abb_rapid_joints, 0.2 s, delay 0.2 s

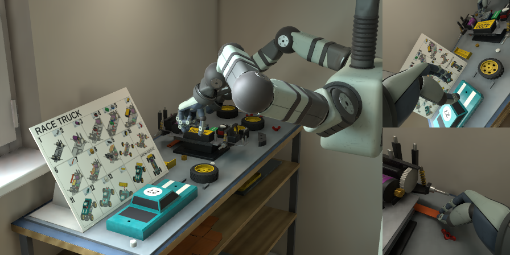R joints 111 6 3 70 -14 3 22, 692 -146 37, 13 49 -86, 97 -23 1, 0, tips 13 29 105, 15 44 106, 5 37 54, -8 35 49. L joints 144 65 61 128 70 0 -38, 445 261 211, 0 0 -100, -98 18 0, 41, tips 12 -13 104, 20 -66 105, 5 -66 105, -9 -33 55. Torso joints 675. Base. Camera -308 1563 772, 47 -81 -35, -87 -50 -1
T_ROB_R: MoveAbsJ [110.7,5.6,2.9,70.0,-14.3,2.8,22.5], vmax, fine, tool0;
T_ROB_R: g_MoveTo 0.0;
T_ROB_R: Set_thumb [12.6,29.3,104.5];
T_ROB_R: Set_index [15.2,43.6,105.6];
T_ROB_R: Set_middle [5.3,37.3,53.7];
T_ROB_R: Set_ring [-8.3,34.6,48.9];
T_ROB_L: MoveAbsJ [143.6,65.4,61.4,128.4,70.0,-0.2,-37.7], vmax, fine, tool0;
T_ROB_L: g_MoveTo 40.5;
T_ROB_L: Set_thumb [12.3,-12.8,104.5];
T_ROB_L: Set_index [20.2,-65.6,105.5];
T_ROB_L: Set_middle [5.0,-66.2,105.2];
T_ROB_L: Set_ring [-8.7,-33.4,55.2];
Set_torso [674.7];
Set_base [0.0,0.0,0.0];

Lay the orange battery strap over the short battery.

T_ROB_R: MoveAbsJ [112.7,12.3,-1.6,66.7,-19.3,-4.0,18.0], vmax, fine, tool0;
T_ROB_R: Set_thumb [13.8,38.3,101.7];
T_ROB_R: Set_index [15.8,35.6,102.6];
T_ROB_R: Set_middle [5.3,37.5,53.5];
T_ROB_R: Set_ring [-8.3,35.6,47.9];
T_ROB_L: MoveAbsJ [143.4,65.3,61.3,128.3,69.9,-0.2,-37.8], vmax, fine, tool0;
T_ROB_L: g_MoveTo 40.7;
T_ROB_L: Set_thumb [12.1,-12.9,104.5];
T_ROB_L: Set_ring [-8.8,-34.2,54.6];
